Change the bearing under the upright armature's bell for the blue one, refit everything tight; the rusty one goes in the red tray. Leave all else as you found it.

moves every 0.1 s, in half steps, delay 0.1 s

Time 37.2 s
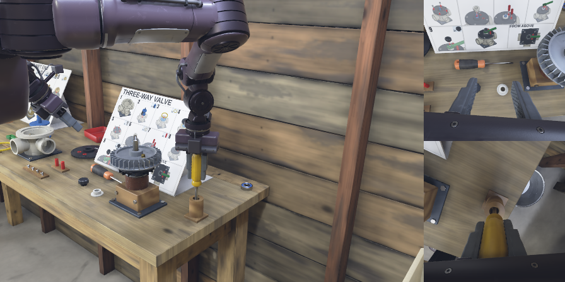C520 R493614493499600500598501481026e503509428 L403591528549577542565500424048e292542500

R498434496
R497424497500506500500
R492422501500516500500
R483428505500540500500e496464502
R473438507500564500500e488458514
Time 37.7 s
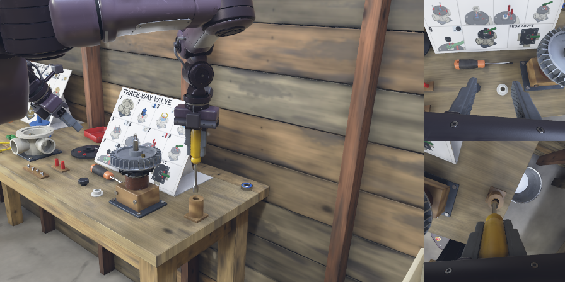C520 R492595494499600500594501465026e504500425 L403591528549577542565500424048e291541500

R467446510497574499500e485458520
R465452511498578501500e483462521
R465458511500580500500e484468518
R466462508500580500500e482468519
R466462508500580500500e482470519
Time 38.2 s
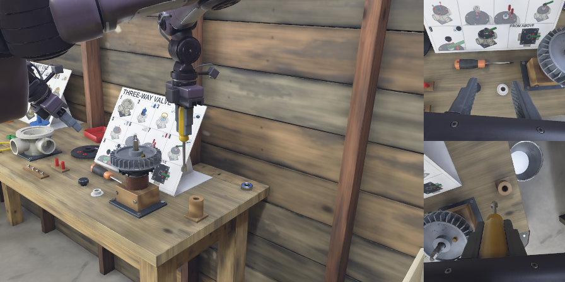C520 R483582497500600500546500411026e500490428 L403591528549577542565500424048e292541499

R466464508500580500500e482474519
R465468509500580500500e478472520
R467468510500580500500e480478520
R467468510500578500500e480478520
R467470510500580500500e478478520
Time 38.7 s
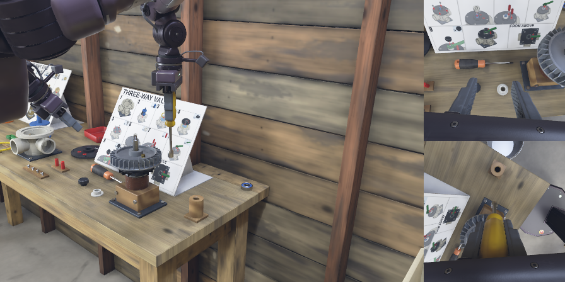C520 R473574500500600500472500404026e495482432 L403591528549577542565500424048e291541499

R466472508500580500500e476476519
R466474508498580501500e477482518
R467474510500580500500e477482518
R467476510500578500500e479486518
R467476510501578502500e477482517
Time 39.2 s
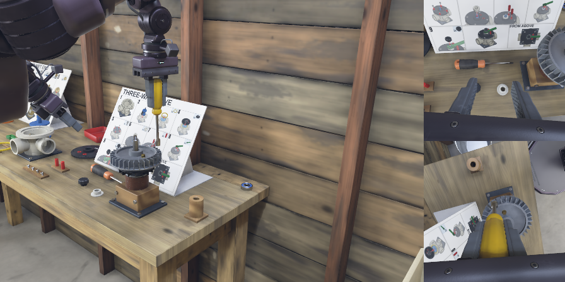C520 R464567503500600500414500449026e490477436 L403591528549577542565500424048e292541499

R466478508501580502500e479488518
R468482507500574500500e477488518
R473488507500566500500e481494517
R480496504500550500500e489504516
R487504501500534500500e495510513
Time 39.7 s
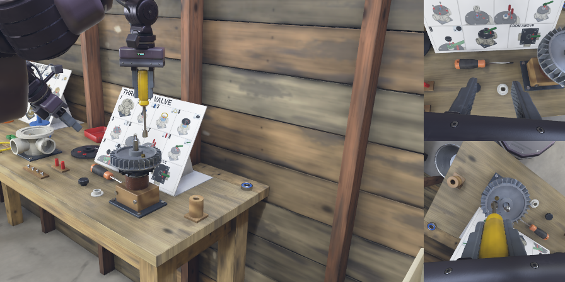C520 R456563506500600499401500511026e485474439 L403591528549577542565500424048e292541499

hold
R500500496500504500500
R500498496
hold
hold
hold
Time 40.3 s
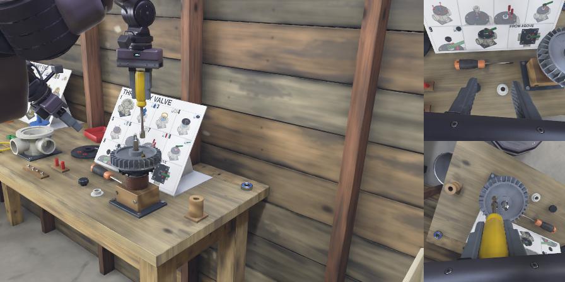C520 R455564506500600499402500518026e485475440 L403591528549577542565500424048e292541499

hold
R502498495
hold
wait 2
R500518496502502499500
R500536496
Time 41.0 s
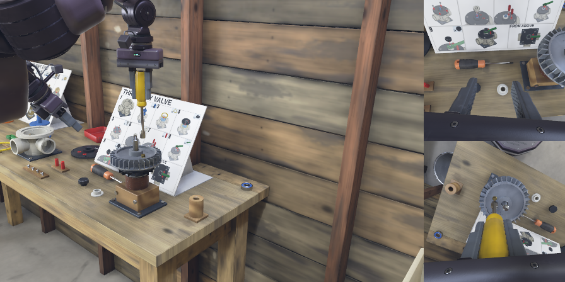C520 R456565506500600500402500519026e485476440 L403591528549577542565500424048e292541499

R500546496
R501544497
R501536497
R499524498
R498516496
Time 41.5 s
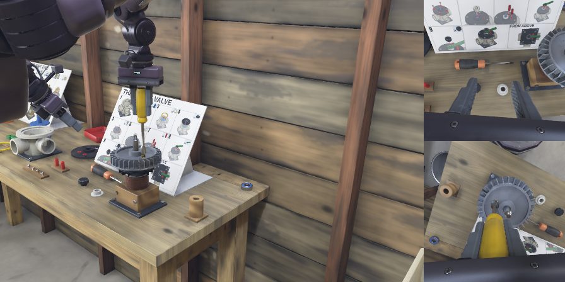C520 R456576506500600500402500519026e487481443 L403591528549577542565500424048e292541499

R500512496
hold
hold
hold
R501498497500474500500e493490503
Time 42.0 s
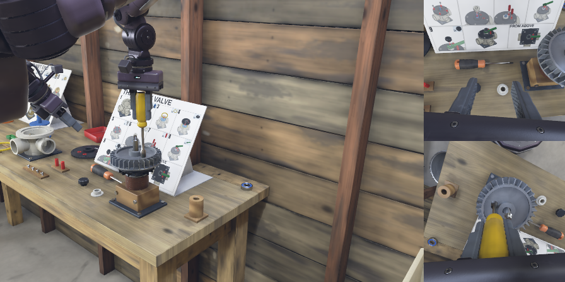C520 R456578506500600500402500519026e487482443 L403591528549577542565500424048e291541499

R501498497500442500500
R498498496502416499500
R498498496501400497500e482474503
R499498498499392498500
R499498498500390500500e476472504
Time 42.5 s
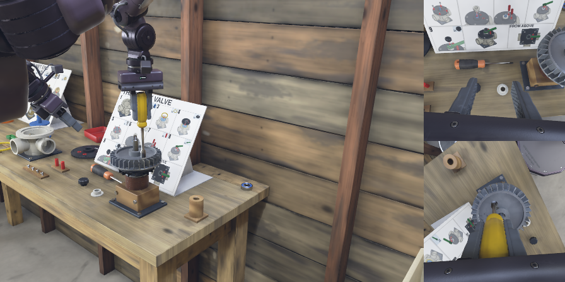C520 R455578506500600500418500443026e483476443 L403591528549577542565500424048e291541499

R499498498500390500500e483480501
R498498496502390499500e491494504
R498498496502390499500e501504502
R498498496500390500500
R501496497500390500500e499500503
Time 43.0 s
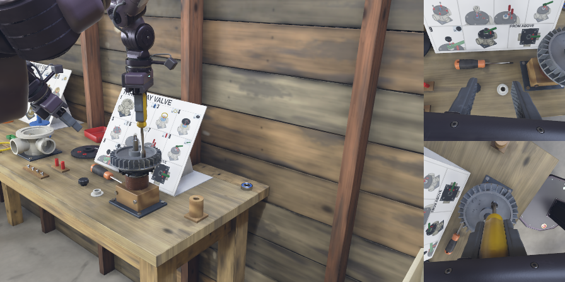C520 R455578506500600500509500400026e481473443 L403591528549577542565500424048e292541500

R500496496500390500500e504506500
R500498496500390500500
R500498496501390502500e501502502
R500498496500390500500e505508502
R500498496500390500500e501504502
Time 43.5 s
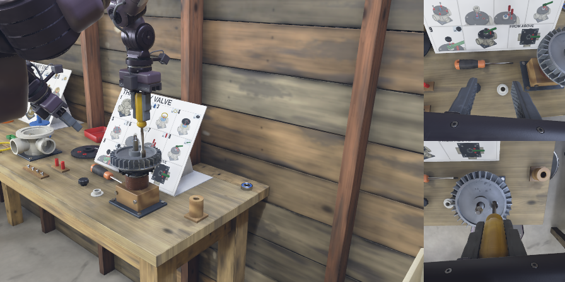C520 R455578506501600500591500458026e481473443 L403591528549577542565500424048e291541499

R500498496501390502500e501504502
R500498496501390502500
R500498496500390500500e497502503
R500498496500390500500e505510502
R500498496500390500500e500504504
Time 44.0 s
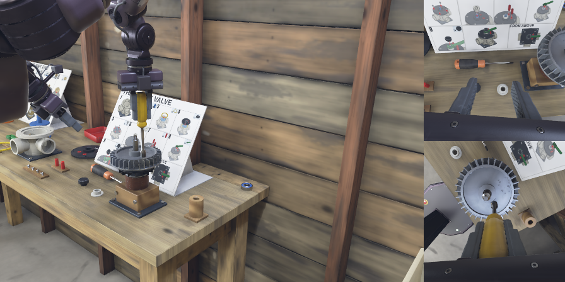C520 R455578506500600501581499558026e481473442 L403591528549577542565500424048e291541499

R501498497498390501500e500504504
R500498496500390500500
R500498496500390500500e497502503
R501498497500390500500
R501498497498392501500
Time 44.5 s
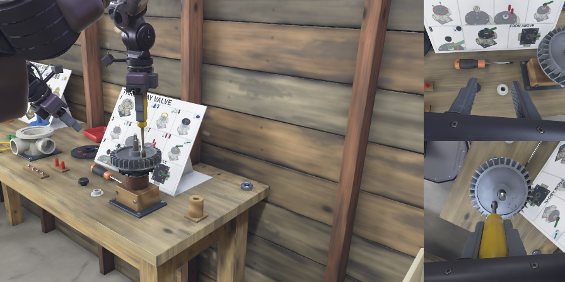C520 R456578506500600501490499600026e481472442 L403591528549577542565500424048e291541499

R501498497498408501500
R498496496500432500500
R500488496500466500500
R500478496500502500500
R500482496500534500500
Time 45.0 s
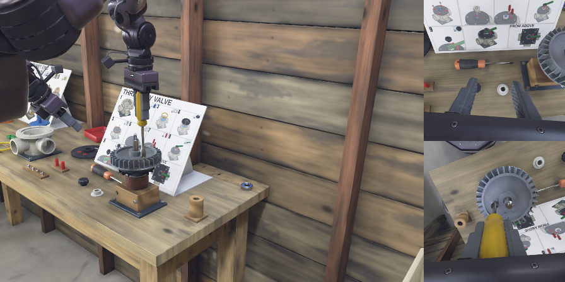C520 R456576506500600500445500583026e478468442 L403591528549577542565500424048e291541499

R500494496500560500500
R501500497500586500500
R501498497500602500500
R500498496500610500500
R500498496500612500500
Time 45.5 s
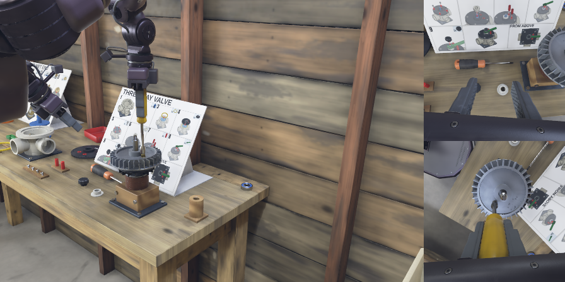C520 R455575506500600500524500597026e483474442 L403591528549577542565500424048e292541499

R500498496500612500500
R500498496500612500500
R499500498502612499500e508520503
R499500498500612500500e502514506
R499498498500612500500
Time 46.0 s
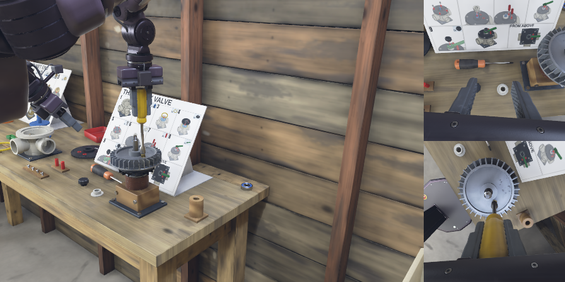C520 R455575506500600500597500526026e486480442 L403591528549577542565500424048e291541500

R499498498500612500500
R500498496500612500500e502508504
R500498496500612500500e497500503
R499498498500612500500e498498501
R499498498500612500500e499504503
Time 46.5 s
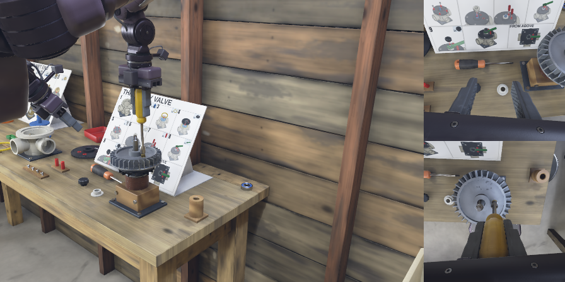C520 R455575506500600500569500428026e487482442 L403592528549577542565500424048e291541499

R499496498500612500500e495498504 L501498497
R501498497500612500500e499502503
R501498497500612500500e497500503
R503500497500614500500e499504503
R501498497500612500500e498498501
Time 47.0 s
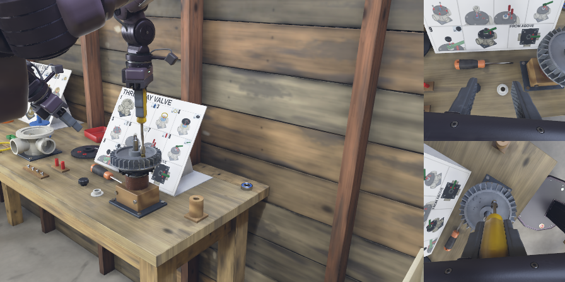C520 R455575506500600500469500405026e487483442 L403592528549577542565500424048e292541499

R501498497501612502500e499502503
R501498497500612500500e497500503
R502500495500610500500e499504503
R500498496500594500500
R500498496501572502500e496496502
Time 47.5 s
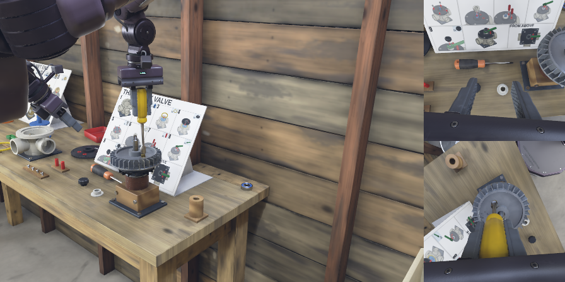C520 R455575506500600500403500476026e488483442 L403592528549577542565500424048e292541500

R501498497501540502500
hold
R500498496500502500500
R501498497
hold
R501500497
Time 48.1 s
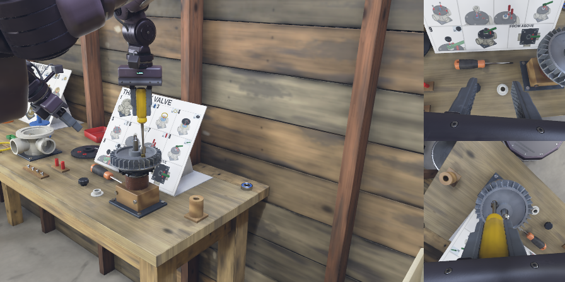C520 R456575506500600500400500493026e487482442 L403591528549577542565500424048e292541500

R500504496
R500506496
R501508497
R499508498
R501506497
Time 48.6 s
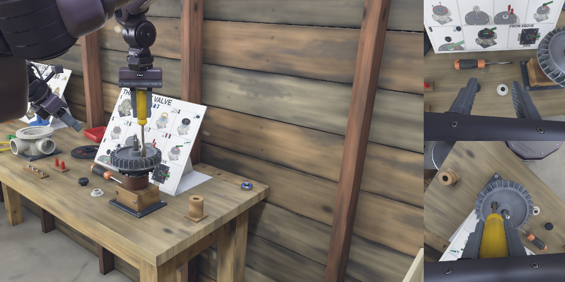C520 R456577506499600500400499493026e487483443 L403591528549577542565500424048e292541500

R501502497
R501500497
hold
hold
R500498496502472499500
R498498496502440499500e487484506
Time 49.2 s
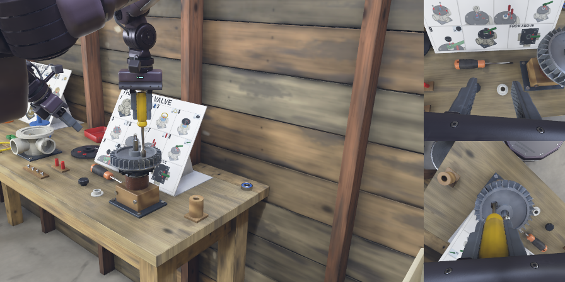C520 R456578506499600500400499491026e487483443 L403591528549577542565500424048e292541500

R499498498501414497500
R499498498501396497500
R499498498502388499500e482474503
R499498498500388500500
R499498498500388500500
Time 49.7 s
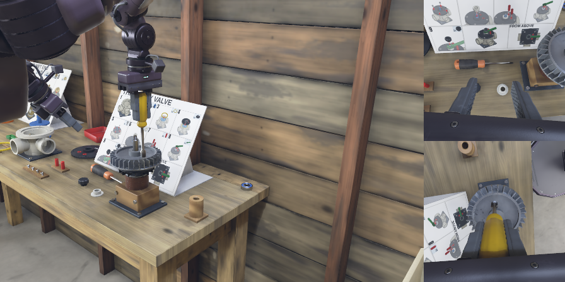C520 R455578506500600500446500416026e483476443 L403591528549577542565500424048e292541499

R498498496502386499500
R498498496502386499500e491490500
R498496496502386499500e498502501
R501496497500388500500e501502502
R501498497500388500500e499500503
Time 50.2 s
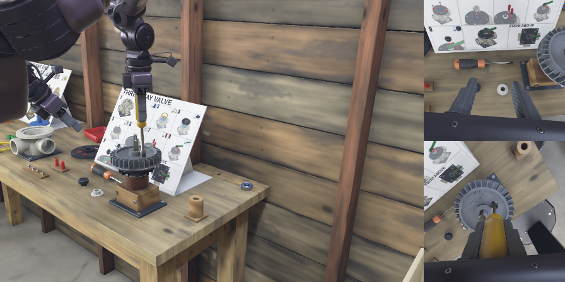C520 R455578506501600500549500413026e481473443 L403591528549577542565500424048e292541500

R500498496500386500500e503504501
R500498496503386501500
R500498496501388502500e500500500
R500498496500388500500e503510503
R500498496500386500500
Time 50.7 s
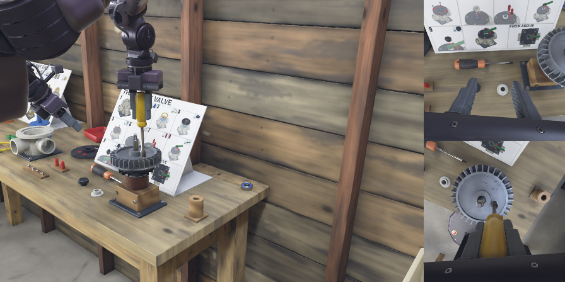C520 R455578506500600501600500502026e481473443 L403591528549577542565500424048e292541499

R501498497501386502500e499502503
R500498496500386500500e504510505
R500498496500388500500
R501498497500388500500e497502503
R501498497500386500500e502510504
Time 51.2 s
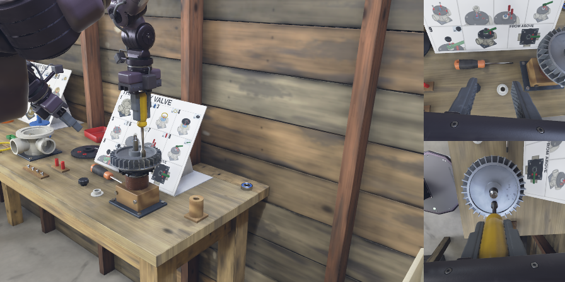C520 R456578506500600501545499589026e481473442 L403591528549577542565500424048e292541499

R501498497500386500500e498504505
R501498497500390500500
R501498497500406500500
R500496496500430500500
R500488496499466498500
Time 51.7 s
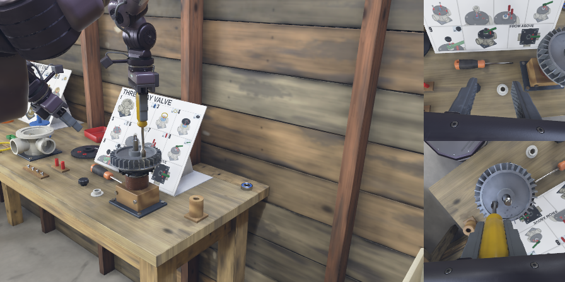C520 R456578506499600500451499587026e479470442 L403591528549577542565500424048e292541499

R500478496500500500500
R500484496500534500500
R501494497500560500500
R501498497500586500500
R500498496500604500500
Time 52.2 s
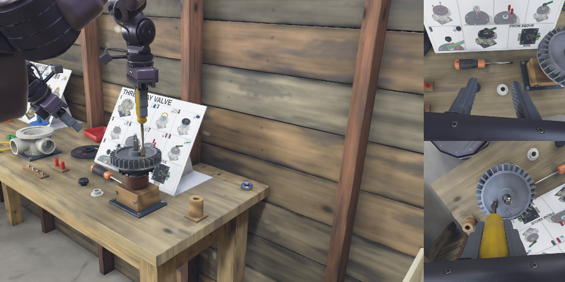C520 R456575506500600500474500596026e481471442 L403591528549577542565500424048e292541499

R500498496500610500500
R500498496500610500500
R499498498500612500500
R499498498500612500500e511524504
R498500496500612500500e505514502
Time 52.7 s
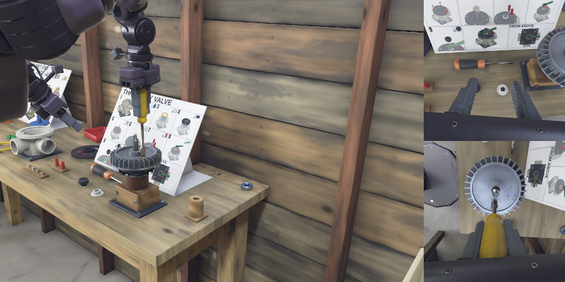C520 R455575506500600500571500571026e486479442 L403591528549577542565500424048e292541499

R500498496502612499500
R500498496502612499500
R499498498501612502500e506518504
R499498498501612502500e498504505
R499498498500612500500e496502506
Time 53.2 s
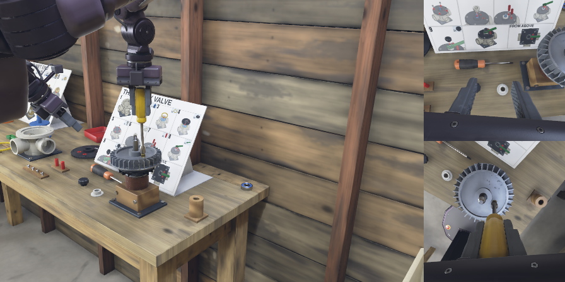C520 R455575506500600501596500472026e488482442 L403591528549577542565500424048e292541500

R499498498500612500500e495498504
R499498498500614500500e497502503
R501498497500612500500e497502503
R501498497501612502500e499502503
R501498497501612502500e497500503
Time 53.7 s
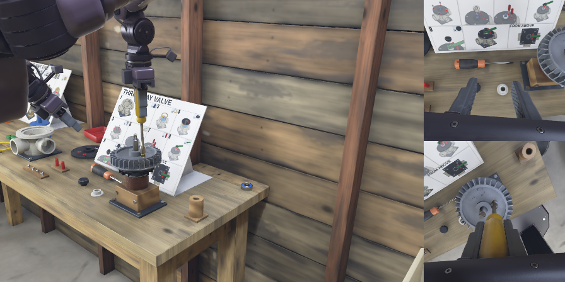C520 R455575506500600500521500402026e488483442 L403591528549577542565500424048e292541500

R501498497500612500500e496502506
R501498497500612500500e497500503
R500498496501612502500e499502503
R500498496501612502500e499502503
R503498497498610501500e500508504
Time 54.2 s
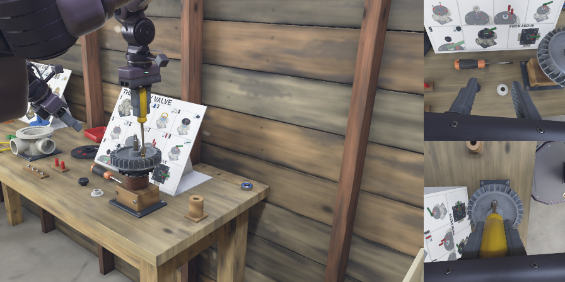C520 R455575506500600501424501434026e488482442 L403591528549577542565500424048e292541499

R503498497498594501500e495498504
R500500496500572500500
R498504496502540499500e499502503
R500510496
R501510497501502502500
